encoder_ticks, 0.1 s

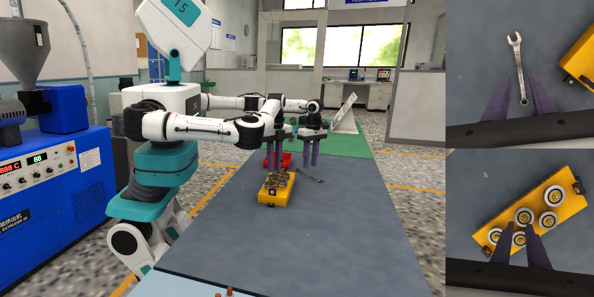R joints 84 -3 -78 78 -100 99 134, 440 84 100, 3 2 -100, 82 58 4, 22. L joints 84 32 -81 59 -97 92 -29, 600 277 58, 0 0 -100, -82 -57 0, 34. Torso joints 307. Base. Camera 421 -1019 497, -16 95 -28, 99 17 0
3009,2018,1160,2936,912,3179,3570,22,3006,2415,1126,2718,940,3100,1719,34,307,0,0,2048

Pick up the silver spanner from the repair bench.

3006,2123,1178,3075,906,3170,3597,22,2978,2414,1119,2717,931,3068,1719,34,307,0,0,2048
